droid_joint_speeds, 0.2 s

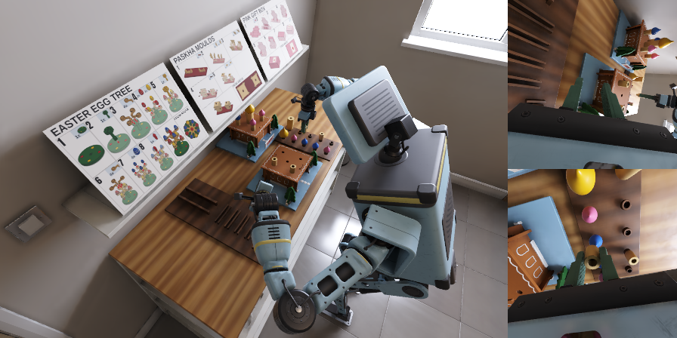R joints 136 52 -101 97 -79 91 -136, 529 -301 972, -1 0 -100, 1 -100 0, 24. L joints 116 72 -77 125 91 -50 66, 510 219 1022, 50 -56 -66, 2 -75 66, 33. Torso joints 378. Base. Camera 180 771 1858, 36 -57 -74, -86 -51 -1

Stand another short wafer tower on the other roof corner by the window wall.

[0.02, -0.52, 0.12, -0.12, 0.13, 0.03, 0.41, 0.79, 0.00, 0.00, 0.00, 0.00, 0.00, 0.00, 0.00, 0.70, -0.001, 0.000, 0.000, 0.00]
